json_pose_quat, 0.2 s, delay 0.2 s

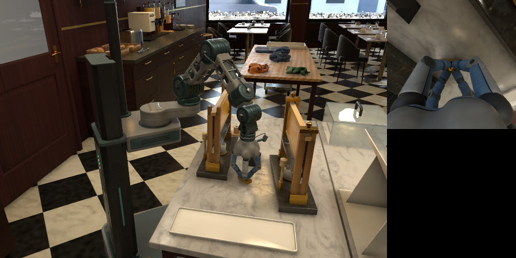R 292 -426 38, 0 0 -100, -60 -80 0, 11, tips 0 -15 157, 15 0 157, 0 15 157, -15 0 157. Base. Camera -338 -1296 712, 38 83 -41, 91 -42 -1
{"arm": {"position": [0.292, -0.426, 0.038], "rotation": [0.001, 0.948, -0.318, 0.001], "gripper": 0.011, "thumb": [0.000, -0.015, 0.157], "index": [0.015, 0.000, 0.157], "middle": [0.000, 0.015, 0.157], "ring": [-0.015, 0.000, 0.157]}, "base": [0.000, 0.000, 0.000]}

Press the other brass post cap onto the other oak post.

{"arm": {"position": [0.303, -0.410, 0.103], "rotation": [0.022, 0.955, -0.296, 0.011], "gripper": 0.000, "thumb": [0.000, 0.006, 0.144], "index": [-0.016, 0.000, 0.135], "middle": [-0.001, -0.018, 0.135], "ring": [0.017, 0.000, 0.136]}}
